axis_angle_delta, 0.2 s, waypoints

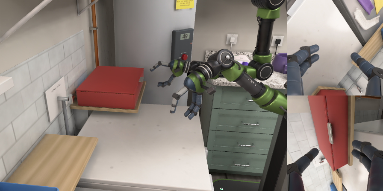R 590 -101 163, 88 2 -47, -47 -1 -88, 72, tips 0 -45 145, 12 44 147, -12 44 147. L 463 324 194, 36 31 -88, 68 56 47, 69, tips 0 43 145, 12 -42 147, -12 -43 147. Base. Camera 495 1132 628, 12 -90 -42, -99 -14 1

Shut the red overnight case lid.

right position: -1.3 0.0 1.0; rotation: -0.14 0.99 0.00 2.6; gripper: 8.3; thumb: 0.0 -0.7 0.0; index: 0.0 0.7 0.0; middle: 0.0 0.7 0.0
left position: 0.0 0.0 0.0; gripper: 6.9; thumb: 0.0 0.0 0.0; index: 0.0 0.0 0.0; middle: 0.0 0.0 0.0
base: 0.0 0.0 0.0
